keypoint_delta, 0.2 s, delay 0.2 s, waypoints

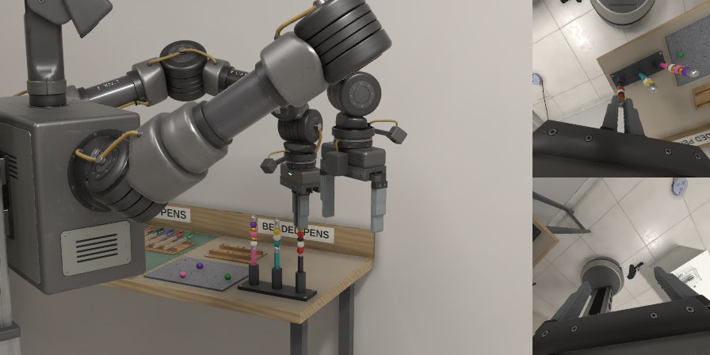R 140 363 1344, 0 100 0, 59 0 -81, 110. L 70 474 1720, 1 100 0, -40 1 92, 11. Camera 640, 0 21 98, 100 1 0

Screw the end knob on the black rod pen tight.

R500500499499500500499500500 L500499500514500498485501502
